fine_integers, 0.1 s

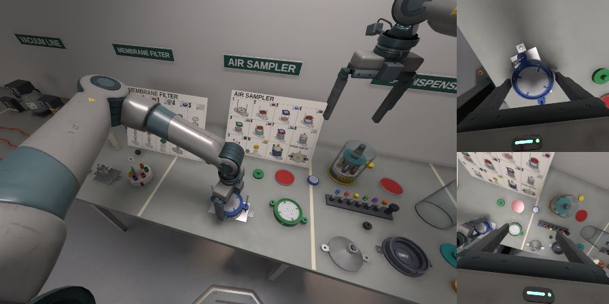R 605 -302 368, 0 0 -100, 0 -100 0, 128. L 462 38 46, 0 0 -100, 92 -40 0, 120. Base. Camera 136 7 677, 68 7 -73, 11 -99 0
60536,-30214,36830,-31406,7,30,12800,46240,3847,4637,26288,17180,31,11992,0,0,0

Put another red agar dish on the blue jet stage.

60549,-30145,36704,-31396,6,47,11200,46234,3852,4758,26303,17184,-7,11991,-13,-17,0
